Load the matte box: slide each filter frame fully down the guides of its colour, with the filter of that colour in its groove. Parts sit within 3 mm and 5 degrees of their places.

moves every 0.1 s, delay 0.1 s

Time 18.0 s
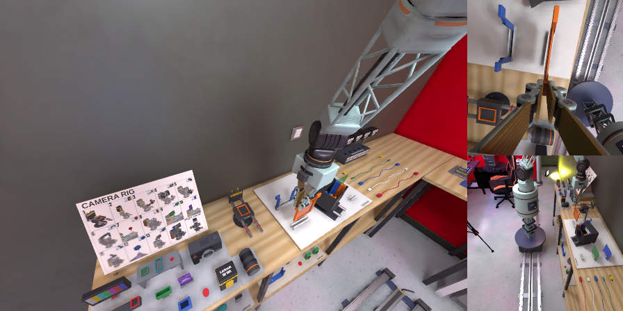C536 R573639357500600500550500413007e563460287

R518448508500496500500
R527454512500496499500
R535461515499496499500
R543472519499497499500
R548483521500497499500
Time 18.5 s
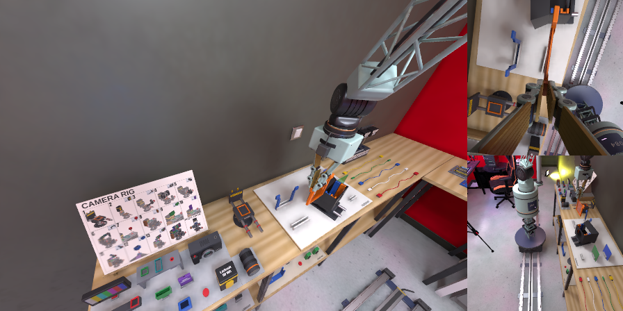C536 R587616363499600499555500417007e567455277

R552494523501496499500
R553501523501496498500
R553504523501496498500
R552507523501497498500
R549509521501497498500
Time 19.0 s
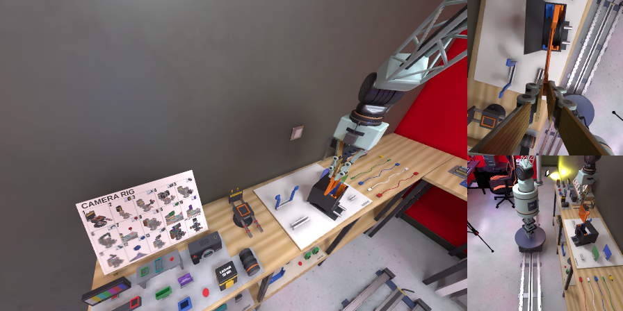C536 R613616375498600499561501420007e581462286

R544511519501497498500
R530513513
R516514507501499497500
R506510503
hold
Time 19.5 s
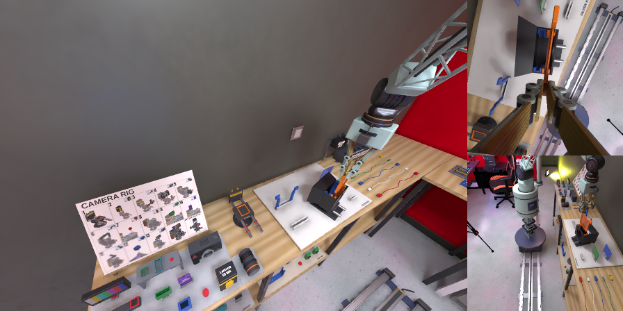C536 R626621380499600499563500422007e588467293

hold
hold
R503506503497500504500
R506511505495500506500
R507516506496500506500
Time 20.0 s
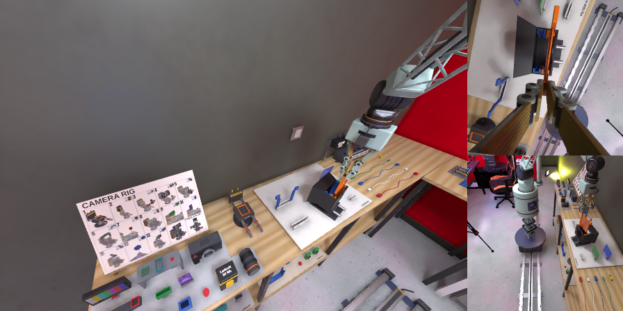C536 R627624381496600496563500422007e591470297

R504515503499500502500
R501515500502500498500
R498518498503500497500
R496522497503500496500
R496525496503500496500
